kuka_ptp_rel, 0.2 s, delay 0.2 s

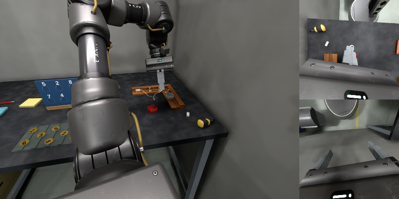R joints 152 -7 -103 79 -84 65 172, 386 34 287, 0 0 -100, 0 100 0, 110. L joints 3 132 -15 96 -72 66 167, 315 556 156, -3 -42 -91, -94 31 -11, 0. Torso joints 551. Camera 82 84 419, 30 80 -53, 94 -35 0

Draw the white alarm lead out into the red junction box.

L: PTP_REL {A1 -0.35, A2 -0.14, A3 -0.68, A4 -1.29, A5 0.31, A6 0.36, A7 -1.30}
